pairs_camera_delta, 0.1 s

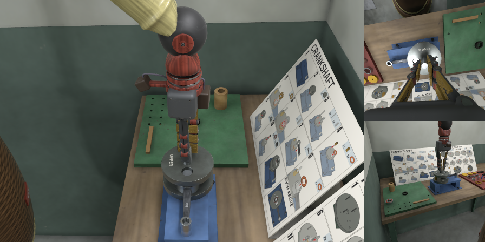R 10 61 811, 3 76 65, 16 -65 74, 18. Camera 743, -4 -77 -64

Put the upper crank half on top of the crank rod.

position x=+0 y=+2 z=+1 rotation rx=+0.1 ry=+0.0 rz=+0.0 grip=-9
